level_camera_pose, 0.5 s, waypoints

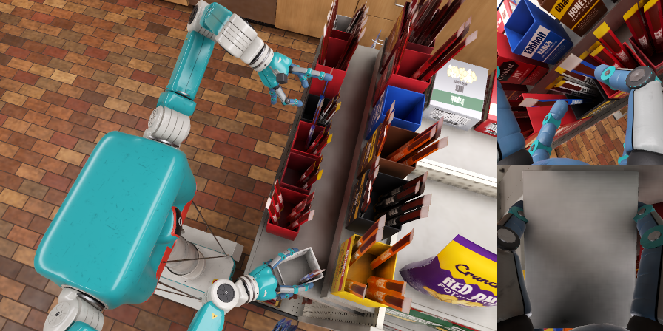R 102 908 87, 81 50 30, 8 -61 79, 111, tips 0 -63 125, 62 0 125, 0 61 125, -62 0 125. L 123 690 491, 73 64 -24, -31 0 -95, 43, tips 0 28 123, 96 0 108, 0 -28 123, -93 0 111. Camera 974, -1 92 40, 100 1 0
R525727272581550530508439579111t500500500i500500500m500500500r500500500 L531672373573564476469500405043t500500500i500500500m500500500r500500500

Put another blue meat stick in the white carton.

R525727272581550530508439579096t501508502i483502503m504482502r516501502 L532673373573564477469500405043r496500497
